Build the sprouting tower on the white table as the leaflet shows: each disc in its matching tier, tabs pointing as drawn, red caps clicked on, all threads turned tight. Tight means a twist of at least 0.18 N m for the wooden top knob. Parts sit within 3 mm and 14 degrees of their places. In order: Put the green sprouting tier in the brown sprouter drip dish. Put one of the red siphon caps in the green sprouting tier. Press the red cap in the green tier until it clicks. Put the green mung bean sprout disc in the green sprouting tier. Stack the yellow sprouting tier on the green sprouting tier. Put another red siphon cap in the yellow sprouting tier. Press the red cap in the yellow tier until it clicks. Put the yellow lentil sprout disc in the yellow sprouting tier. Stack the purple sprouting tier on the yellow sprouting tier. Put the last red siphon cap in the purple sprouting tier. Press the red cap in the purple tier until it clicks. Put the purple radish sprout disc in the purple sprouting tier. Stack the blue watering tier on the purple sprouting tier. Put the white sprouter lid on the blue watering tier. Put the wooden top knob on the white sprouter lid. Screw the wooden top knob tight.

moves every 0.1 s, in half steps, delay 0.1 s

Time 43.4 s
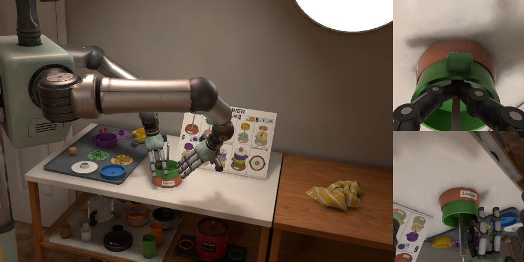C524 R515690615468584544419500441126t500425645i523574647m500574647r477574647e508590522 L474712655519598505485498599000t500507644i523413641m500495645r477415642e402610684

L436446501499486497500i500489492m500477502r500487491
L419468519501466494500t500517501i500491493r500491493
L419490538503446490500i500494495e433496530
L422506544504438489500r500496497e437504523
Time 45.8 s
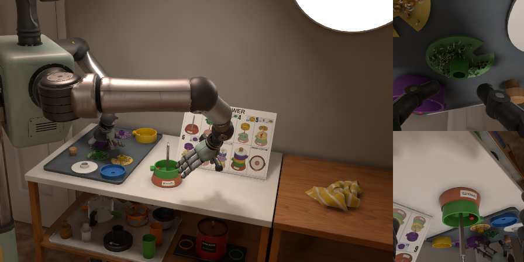C524 R514690615468584544419500441126t500425645i523574647m500574647r477574647e508590522 L404717698471584547415500448039t500529645i523398630m500472647r477397629e383605694

L493508508
L489518514
L486524515
L489526514
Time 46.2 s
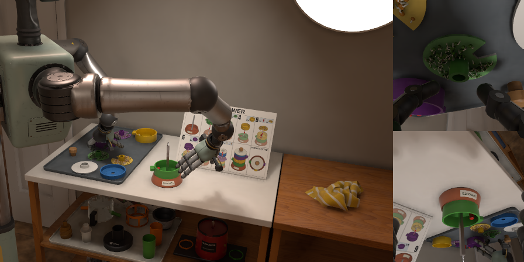C524 R514690615468584544419500441126t500425645i523574647m500574647r477574647e508590522 L402720700471584547415500448039t500529645i523398630m500472647r477397629e382606694

L493524508
L496520502
L499510497
hold
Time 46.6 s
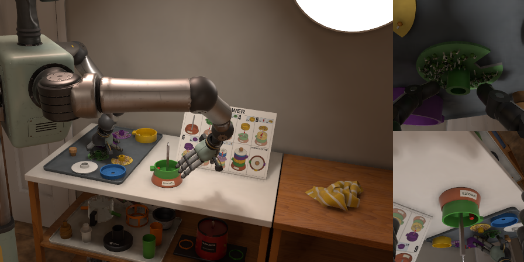C524 R514690615468584544419500441126t500425645i523574647m500574647r477574647e508590522 L401725702471584547415500448039t500529645i523398630m500472647r477397629e381609693

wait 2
Lt500498500m500502500
Lt500495500m500505500
Lt500491500m500509500
Lt500489500m500511500
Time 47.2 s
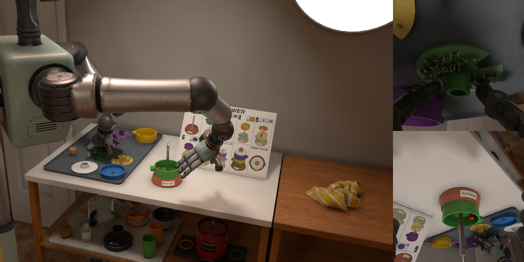C524 R514690615468584544419500441126t500425645i523574647m500574647r477574647e508590522 L401725702471584547415500448034t500527645i523398630m500475647r477397629e381609693

Lt500497499m500504499
Lt500493498i500502502m500511497r500502502
Lt500489496i500505504m500517493r500506505
Lt500487496i500508507m500519493r500508506
